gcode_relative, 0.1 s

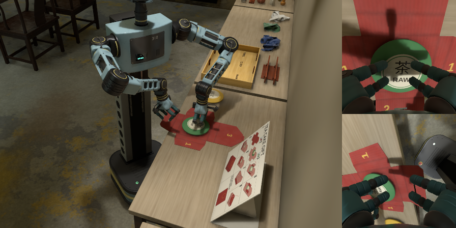R 306 19 82, 20 18 -96, -88 -40 -25, 36, tips 19 -26 111, 19 26 111, -19 26 110, -19 -26 111. L 373 182 36, 4 -4 -100, 63 -77 5, 39, tips 19 28 112, 19 -27 112, -19 -27 112, -19 28 112. Base. Camera 1393 -669 1157, -65 42 -63, 53 85 2

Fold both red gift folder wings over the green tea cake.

T1 G91 G1 X7.1 Y-3.9 Z-0.3 A0.1 B1.8 C-3.5 S36.0
T2 G91 G1 X-3.2 Y6.5 Z2.8 A-0.8 B-0.4 C0.0 S12.9
T2 M100 (thumb) 0.0 -4.4 -2.3
T2 M100 (index) 0.0 5.9 -4.3
T2 M100 (middle) 0.0 6.7 -4.5
T2 M100 (ring) 0.0 -6.8 -4.3
